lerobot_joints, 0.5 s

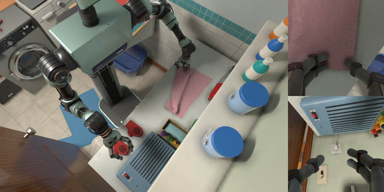R joints -4 12 137 7 -83 -81, 510 -260 1144, 77 0 -64, 0 100 0, 45, tips 0 -32 145, 12 31 146, -12 30 146. L joints -26 55 99 52 -69 39, 308 484 879, 0 0 -100, -86 -51 0, 33, tips 0 25 145, 12 -25 147, -12 -25 147. Torso joints 871. Base. Camera 605 -218 2033, -27 25 -93, 69 72 0
{"right_j1.pos": -3.7, "right_j2.pos": 11.8, "right_j3.pos": 136.9, "right_j4.pos": 7.0, "right_j5.pos": -82.7, "right_j6.pos": -81.4, "right_grip.pos": 36, "right_thumb_x.pos": 0.0, "right_thumb_y.pos": -32.0, "right_thumb_z.pos": 145.2, "right_index_x.pos": 11.5, "right_index_y.pos": 30.6, "right_index_z.pos": 146.5, "right_middle_x.pos": -11.5, "right_middle_y.pos": 30.1, "right_middle_z.pos": 146.4, "left_j1.pos": -25.9, "left_j2.pos": 54.8, "left_j3.pos": 99.1, "left_j4.pos": 51.5, "left_j5.pos": -69.2, "left_j6.pos": 38.9, "left_grip.pos": 26, "left_thumb_x.pos": 0.0, "left_thumb_y.pos": 25.3, "left_thumb_z.pos": 145.1, "left_index_x.pos": 11.5, "left_index_y.pos": -24.5, "left_index_z.pos": 146.6, "left_middle_x.pos": -11.5, "left_middle_y.pos": -25.0, "left_middle_z.pos": 146.6, "t1.pos": 871.0, "forward.pos": 0.0, "left.pos": 0.0, "turn_left.pos": 0.0}

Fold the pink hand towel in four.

{"right_j1.pos": -3.7, "right_j2.pos": 11.8, "right_j3.pos": 136.9, "right_j4.pos": 7.1, "right_j5.pos": -82.7, "right_j6.pos": -81.3, "right_grip.pos": 36, "right_thumb_x.pos": 0.0, "right_thumb_y.pos": -32.1, "right_thumb_z.pos": 145.2, "right_index_x.pos": 11.5, "right_index_y.pos": 31.0, "right_index_z.pos": 146.8, "right_middle_x.pos": -11.5, "right_middle_y.pos": 31.1, "right_middle_z.pos": 146.1, "left_j1.pos": -25.0, "left_j2.pos": 53.9, "left_j3.pos": 98.1, "left_j4.pos": 51.1, "left_j5.pos": -69.8, "left_j6.pos": 37.9, "left_grip.pos": 0, "left_thumb_x.pos": 0.0, "left_thumb_y.pos": 3.8, "left_thumb_z.pos": 139.2, "left_index_x.pos": 11.5, "left_index_y.pos": -6.8, "left_index_z.pos": 142.3, "left_middle_x.pos": -11.5, "left_middle_y.pos": -6.6, "left_middle_z.pos": 142.3, "t1.pos": 870.9, "forward.pos": 0.1, "left.pos": 0.2, "turn_left.pos": 0.0}
